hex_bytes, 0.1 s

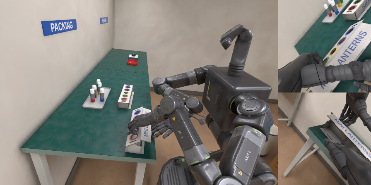R 214 569 595, -10 99 -4, -95 -10 -29, 28, tips 56 104 74, 26 141 101, 4 153 102, -17 145 97, -40 123 85. L 71 487 520, 4 100 -1, 92 -5 -38, 77, tips 116 9 52, 23 -82 105, 4 -85 111, -13 -79 106, -32 -103 103. Base. Camera 1366, 5 46 88, 99 -10 0

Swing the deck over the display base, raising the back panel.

7C879E79088E7FE858B5C8008008008008008008008008008008008008008008007F583085083D7FF89B34E800800800800800800800800800800800800800800800800800800
